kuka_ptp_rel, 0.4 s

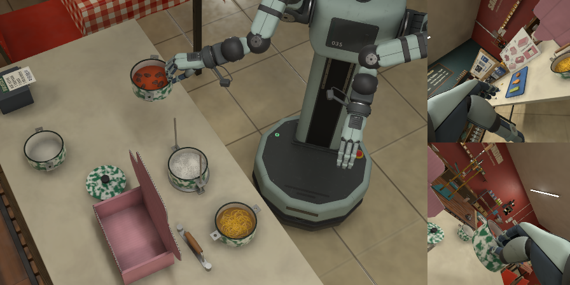R joints 157 -1 -11 117 50 2 44, 469 -474 290, 18 -47 -86, 29 -81 51, 0, tips 15 37 103, 18 48 105, 4 45 105, -10 48 101. L joints 135 12 63 108 65 22 3, 563 40 252, 37 0 -93, -93 1 -37, 81, tips 13 10 103, 18 -89 104, 3 -89 105, -11 -90 102. Torso joints 727. Base. Camera 1514 -81 1574, -55 -14 -82, -27 96 2

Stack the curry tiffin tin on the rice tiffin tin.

R: PTP_REL {A1 4.38, A2 -1.00, A3 5.01, A4 2.64, A5 -7.13, A6 6.05, A7 -7.01}
R: GRIP(0.2)
L: PTP_REL {A1 -0.05, A2 0.01, A3 -0.03, A4 -0.07, A5 -0.05, A6 0.01, A7 -0.08}
